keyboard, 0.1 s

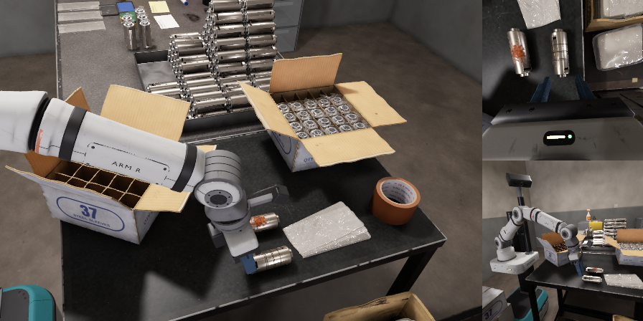R 48 635 438, 24 97 8, 33 0 -94, 50. Camera 1498, 4 67 74, 100 -6 0

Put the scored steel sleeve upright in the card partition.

> d1 f9 w1 x3
